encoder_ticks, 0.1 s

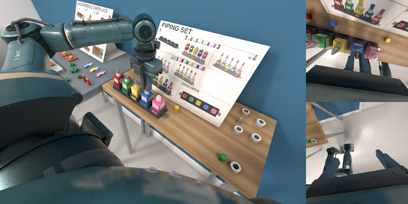R joints 119 80 -82 127 -63 115 -127, 287 -326 242, 0 0 -100, 0 -100 0, 110. L joints 99 77 -93 118 94 -94 44, 376 342 104, 0 0 -100, 3 -100 0, 15. Torso joints 363. Base. Camera 89 54 433, 52 47 -72, 67 -75 0
3401,2960,1111,3494,1335,3353,606,110,3171,2921,988,3394,3123,982,2544,15,363,0,0,2048

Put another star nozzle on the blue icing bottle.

3401,2960,1111,3493,1336,3353,606,110,3171,2921,988,3395,3123,982,2544,31,363,0,0,2048
